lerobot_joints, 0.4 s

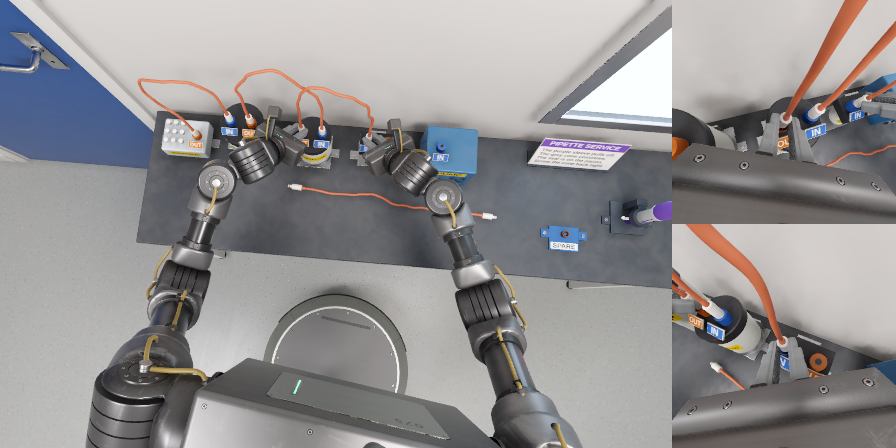R joints 34 -1 -35 66 -30 -42 25, 652 56 152, 52 50 -69, 69 -72 0, 13. L joints 17 17 -8 93 -43 -52 39, 628 229 173, 67 -25 -70, -34 -94 1, 14. Torso joints 888. Base. Camera 258 53 1186, 16 4 -99, 22 -98 0
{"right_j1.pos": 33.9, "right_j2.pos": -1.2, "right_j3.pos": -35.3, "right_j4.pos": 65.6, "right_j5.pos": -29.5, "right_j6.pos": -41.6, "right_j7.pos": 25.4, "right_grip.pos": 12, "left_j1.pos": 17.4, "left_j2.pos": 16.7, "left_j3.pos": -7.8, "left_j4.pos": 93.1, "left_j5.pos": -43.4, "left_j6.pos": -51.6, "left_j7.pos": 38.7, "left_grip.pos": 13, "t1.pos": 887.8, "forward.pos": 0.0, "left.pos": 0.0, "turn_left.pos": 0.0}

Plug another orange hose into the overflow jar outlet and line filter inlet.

{"right_j1.pos": 33.8, "right_j2.pos": -1.0, "right_j3.pos": -35.3, "right_j4.pos": 66.2, "right_j5.pos": -29.4, "right_j6.pos": -41.6, "right_j7.pos": 25.3, "right_grip.pos": 27, "left_j1.pos": 17.2, "left_j2.pos": 16.8, "left_j3.pos": -8.0, "left_j4.pos": 93.4, "left_j5.pos": -42.8, "left_j6.pos": -51.5, "left_j7.pos": 38.3, "left_grip.pos": 27, "t1.pos": 888.8, "forward.pos": 0.1, "left.pos": 0.0, "turn_left.pos": 0.0}
